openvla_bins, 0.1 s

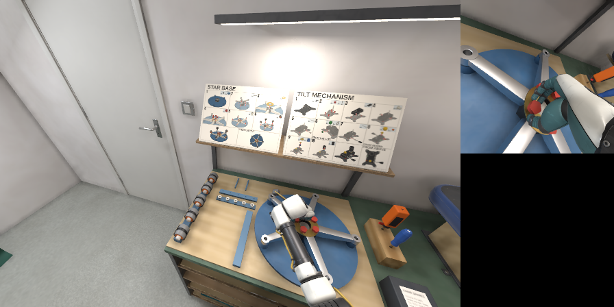R 315 312 772, 0 82 57, 79 -35 50, 27, tips 15 26 124, 24 68 125, 6 68 125, -10 40 59, -22 41 54. Base. Head -13 35. Camera 817, 0 -82 -58

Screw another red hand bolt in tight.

128 128 128 128 97 105 75 128 128 128 128 128 128 128 128 128 128 128 128 129 127 131 128 128 128 128 128
